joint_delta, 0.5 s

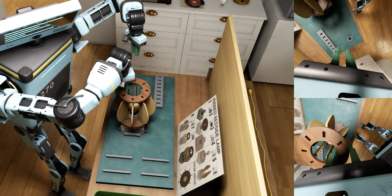R joints 109 -3 -77 80 94 -102 -48, 406 94 293, -1 1 -100, -73 -69 0, 34. L joints 128 74 -94 121 -72 104 -64, 346 356 315, -1 0 -100, -91 41 1, 17. Torso joints 497. Base. Camera 860 -719 1282, -25 62 -74, 91 42 5

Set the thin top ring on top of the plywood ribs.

R496508496505493503495466 B500500500
